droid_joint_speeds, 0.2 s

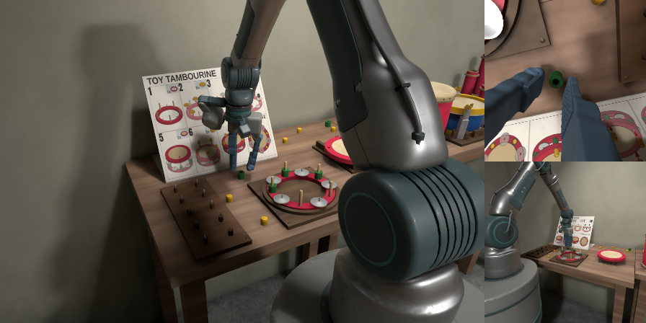R joints -7 34 107 4 38 23, 561 75 39, 2 5 -100, 33 94 5, 27. Torso joints 45. Camera -230 273 491, 85 -23 -48, -27 -96 -1

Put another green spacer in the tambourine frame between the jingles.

[0.00, 0.09, 0.01, 0.01, -0.10, -0.01, 0.69, 0.000]
